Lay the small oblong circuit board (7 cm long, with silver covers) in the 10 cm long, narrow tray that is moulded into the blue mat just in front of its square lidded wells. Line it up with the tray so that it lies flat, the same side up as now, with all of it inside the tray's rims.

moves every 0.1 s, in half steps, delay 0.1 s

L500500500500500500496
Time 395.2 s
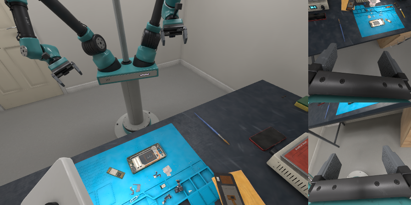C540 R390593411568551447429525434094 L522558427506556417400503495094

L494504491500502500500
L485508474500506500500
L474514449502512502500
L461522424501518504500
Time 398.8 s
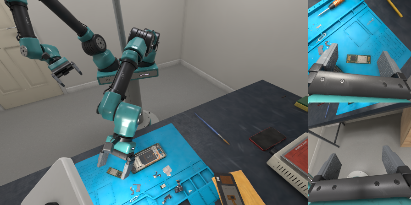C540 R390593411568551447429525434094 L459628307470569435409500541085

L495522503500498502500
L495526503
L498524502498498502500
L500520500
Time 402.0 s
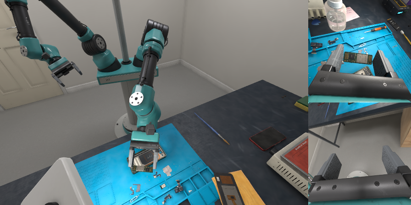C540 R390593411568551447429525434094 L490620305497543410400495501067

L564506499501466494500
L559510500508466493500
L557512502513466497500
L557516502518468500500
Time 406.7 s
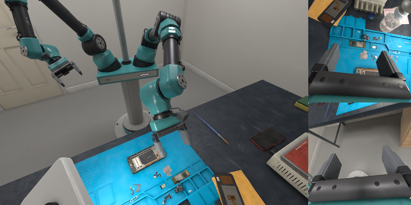C540 R390593411568551447429525434094 L513611315531570436410500456086

L500500500
hold
hold
hold
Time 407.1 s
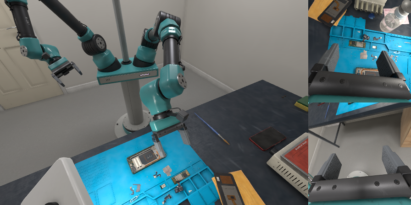C540 R390593411568551447429525434094 L513611315531570436410500456086

hold
hold
hold
hold
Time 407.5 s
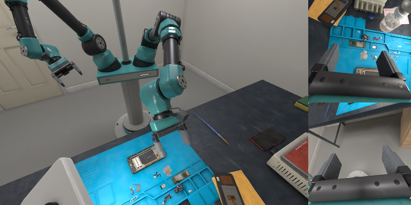C540 R390593411568551447429525434094 L513611315531570436410500456086

done
